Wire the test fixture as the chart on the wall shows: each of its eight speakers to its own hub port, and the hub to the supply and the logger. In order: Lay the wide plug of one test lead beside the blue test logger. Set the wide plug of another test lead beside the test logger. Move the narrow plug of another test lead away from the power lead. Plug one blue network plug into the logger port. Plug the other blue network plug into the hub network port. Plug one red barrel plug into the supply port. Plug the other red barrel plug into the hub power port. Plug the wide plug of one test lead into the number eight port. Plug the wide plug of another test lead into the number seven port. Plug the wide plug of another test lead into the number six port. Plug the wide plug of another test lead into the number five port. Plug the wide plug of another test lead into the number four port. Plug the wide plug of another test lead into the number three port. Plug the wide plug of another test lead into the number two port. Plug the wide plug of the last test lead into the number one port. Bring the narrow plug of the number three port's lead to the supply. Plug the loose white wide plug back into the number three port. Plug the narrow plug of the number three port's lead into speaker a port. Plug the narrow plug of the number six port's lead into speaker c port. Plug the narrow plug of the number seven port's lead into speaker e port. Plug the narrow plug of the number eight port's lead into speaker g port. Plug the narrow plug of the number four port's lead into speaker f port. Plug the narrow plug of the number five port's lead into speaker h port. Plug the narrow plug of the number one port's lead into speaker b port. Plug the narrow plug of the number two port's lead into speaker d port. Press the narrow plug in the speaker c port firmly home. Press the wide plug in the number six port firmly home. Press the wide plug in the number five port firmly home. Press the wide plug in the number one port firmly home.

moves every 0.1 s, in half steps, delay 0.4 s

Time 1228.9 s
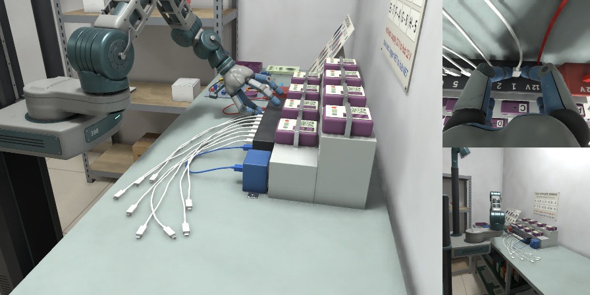C526 R534605540567572481567454559087t500477658i525500659m500583657r413500658e458508521

Ri505500501
Rt500498501i505500502
Rt500500502
Rt500503501i502500501
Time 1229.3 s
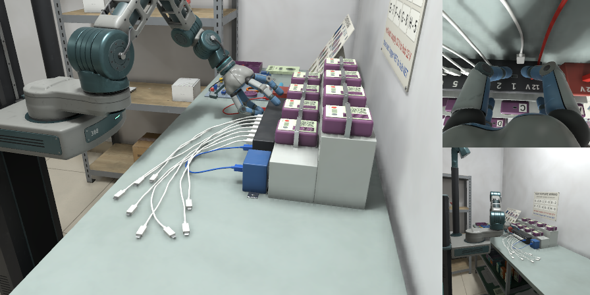C526 R534606540567572481566454559089t500475657i527500657m500583657r413500658e458508521

Rt500502502i502500502
R498500499t500502502i501500502
R493500501t500500501i500500501
R486502502503500499500t500499499i499500500
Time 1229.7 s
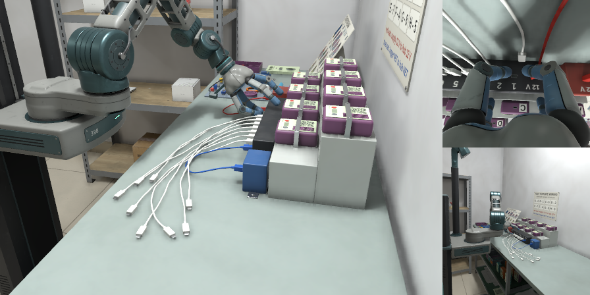C526 R533605540567572481567454559088t500476658i529500658m500583657r413500658e458507521

R481502502504500497500t500498498i499500499e487500495
R479502501504500497500i500500498e485502494
R479502501504500497500i501500498
R486500502
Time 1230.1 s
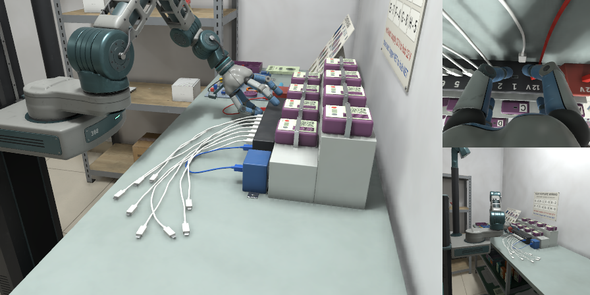C526 R532606540567572481566453558087t500477659i529500660m500583657r413500658e457507521

R491500500501502498500i501500499
Ri501500500
hold
hold
